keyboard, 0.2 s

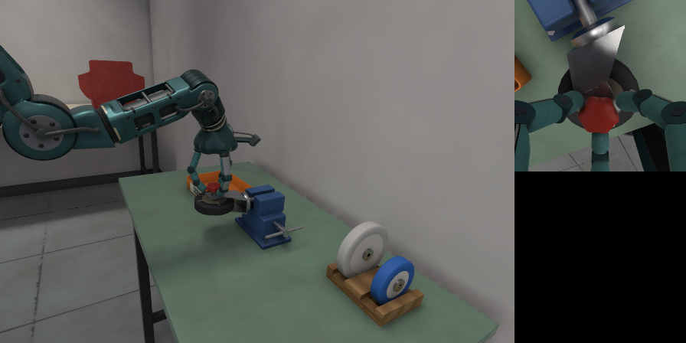R -84 300 665, 0 100 0, -42 0 -91, 38, tips 0 -28 153, 23 13 153, -24 14 152. Base. Camera 446, 2 36 93, 100 -6 0

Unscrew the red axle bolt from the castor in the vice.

> x17 thumb 0 2 -2 index -4 -1 -2 middle 3 -1 -2
